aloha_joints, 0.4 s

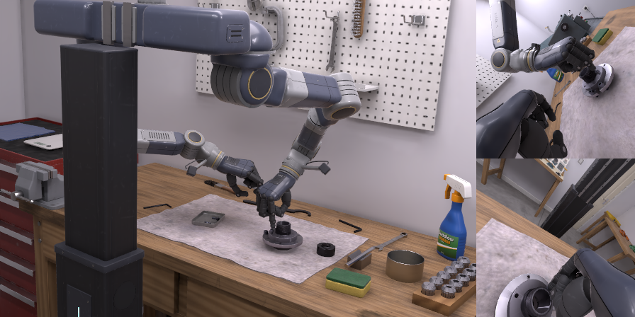R joints 11 77 -126 52 -45 82 41, 413 -96 73, -6 2 -100, -98 21 6, 0, tips 21 44 81, 17 48 125, 6 44 75, -10 40 66, -22 39 60. L joints 57 35 -90 82 90 -38 -86, 503 39 101, 40 -32 -86, -15 90 -40, 9, tips 18 -30 106, 18 -64 108, 6 -44 74, -10 -40 66, -21 -39 60. Torso joints 788. Base. Camera -932 -956 677, 78 57 -26, 60 -80 4
[0.995, 0.603, -1.576, 1.423, 1.576, -0.664, -1.509, 0.09, 0.018, -0.030, 0.106, 0.018, -0.064, 0.108, 0.006, -0.044, 0.074, -0.010, -0.040, 0.066, -0.021, -0.039, 0.060, 0.191, 1.352, -2.200, 0.910, -0.788, 1.433, 0.708, 0.00, 0.021, 0.044, 0.081, 0.017, 0.048, 0.125, 0.006, 0.044, 0.075, -0.010, 0.040, 0.066, -0.022, 0.039, 0.060, 0.788, 0.000, 0.000, 0.000]

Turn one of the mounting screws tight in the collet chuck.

[0.994, 0.602, -1.576, 1.422, 1.577, -0.664, -1.511, 0.09, 0.018, -0.031, 0.106, 0.018, -0.064, 0.107, 0.006, -0.043, 0.074, -0.010, -0.040, 0.065, -0.021, -0.039, 0.060, 0.076, 1.354, -2.219, 0.858, -0.872, 1.533, 0.530, 0.00, 0.021, 0.045, 0.081, 0.017, 0.048, 0.124, 0.006, 0.044, 0.074, -0.010, 0.040, 0.066, -0.022, 0.039, 0.060, 0.788, 0.000, 0.000, 0.000]
